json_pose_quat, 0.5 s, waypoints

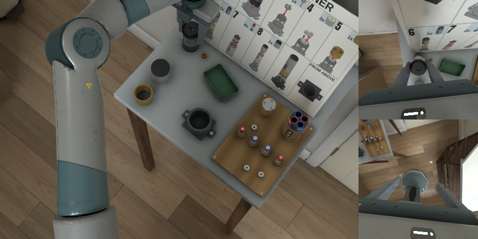R 399 -20 330, 0 0 -100, 0 -100 0, 128. L 565 694 58, 0 0 -100, 42 -91 0, 51. Camera 202 125 1253, 16 29 -94, 87 -50 -1
{"right": {"position": [0.399, -0.020, 0.330], "rotation": [0.001, 1.000, 0.000, -0.001], "gripper": 0.128}, "left": {"position": [0.565, 0.694, 0.058], "rotation": [0.002, -0.976, -0.217, 0.001], "gripper": 0.051}}

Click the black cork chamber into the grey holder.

{"right": {"position": [0.398, -0.020, 0.330]}, "left": {"position": [0.540, 0.641, 0.124], "rotation": [0.003, -0.977, -0.213, -0.001], "gripper": 0.039}}
